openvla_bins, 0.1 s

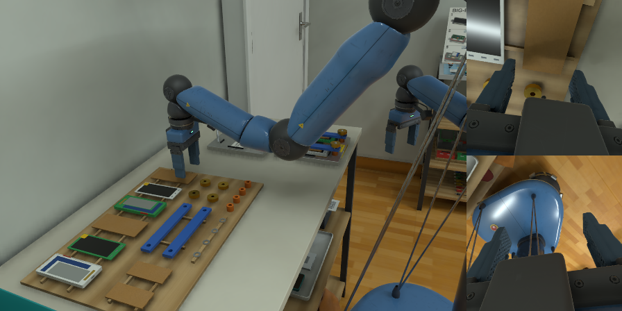R 546 -34 1311, 6 90 44, 86 -27 43, 94. L -127 31 1126, 6 90 44, 40 -43 81, 71. Base. Camera 567, -6 -90 -44

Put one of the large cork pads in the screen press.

128 128 128 128 128 128 255 128 129 129 128 128 128 193 128 128 128
